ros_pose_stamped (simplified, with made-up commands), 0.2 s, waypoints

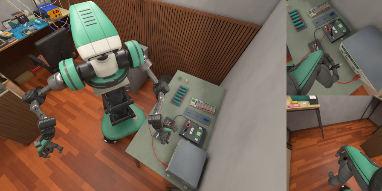R 401 -445 134, 46 17 -87, -13 -96 -26, 37, tips 15 11 114, 15 83 114, 6 44 74, -10 40 66, -22 39 59. L 607 157 109, 54 -29 -79, 32 -80 51, 2, tips 19 -34 106, 18 -57 108, 6 -45 63, -10 -44 56, -22 -41 51. Base. Camera 758 -49 945, -51 23 -83, 43 90 -2
right_pose: {position: {x: 0.4012, y: -0.4449, z: 0.1338}, orientation: {x: -0.963, y: 0.092, z: -0.228, w: 0.112}}
right_gripper: {position: 0.0374}
right_thumb: {thumb_x: 0.0150, thumb_y: 0.0109, thumb_z: 0.1135}
right_index: {index_x: 0.0149, index_y: 0.0830, index_z: 0.1140}
right_middle: {middle_x: 0.0059, middle_y: 0.0437, middle_z: 0.0744}
right_ring: {ring_x: -0.0095, ring_y: 0.0405, ring_z: 0.0657}
right_little: {little_x: -0.0216, little_y: 0.0395, little_z: 0.0593}
left_pose: {position: {x: 0.6071, y: 0.1572, z: 0.1091}, orientation: {x: 0.917, y: 0.230, z: 0.242, w: 0.217}}
left_gripper: {position: 0.0020}
left_thumb: {thumb_x: 0.0188, thumb_y: -0.0341, thumb_z: 0.1061}
left_index: {index_x: 0.0184, index_y: -0.0571, index_z: 0.1080}
left_middle: {middle_x: 0.0064, middle_y: -0.0451, middle_z: 0.0625}
left_ring: {ring_x: -0.0098, ring_y: -0.0436, ring_z: 0.0555}
left_little: {little_x: -0.0218, little_y: -0.0415, little_z: 0.0507}
base: {forward: 0.0000, left: 0.0000, turn_left: 0.000}

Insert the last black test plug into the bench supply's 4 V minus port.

right_pose: {position: {x: 0.4012, y: -0.4451, z: 0.1338}, orientation: {x: -0.963, y: 0.092, z: -0.228, w: 0.112}}
right_thumb: {thumb_x: 0.0150, thumb_y: 0.0112, thumb_z: 0.1134}
right_middle: {middle_x: 0.0059, middle_y: 0.0437, middle_z: 0.0745}
right_ring: {ring_x: -0.0096, ring_y: 0.0399, ring_z: 0.0653}
right_little: {little_x: -0.0213, little_y: 0.0395, little_z: 0.0587}
left_pose: {position: {x: 0.6223, y: 0.1371, z: 0.0889}, orientation: {x: 0.892, y: 0.306, z: 0.237, w: 0.235}}
left_gripper: {position: 0.0000}
left_thumb: {thumb_x: 0.0188, thumb_y: -0.0411, thumb_z: 0.1031}
left_index: {index_x: 0.0195, index_y: -0.0510, index_z: 0.1047}
left_middle: {middle_x: 0.0064, middle_y: -0.0443, middle_z: 0.0632}
left_ring: {ring_x: -0.0099, ring_y: -0.0438, ring_z: 0.0552}
left_little: {little_x: -0.0213, little_y: -0.0411, little_z: 0.0514}
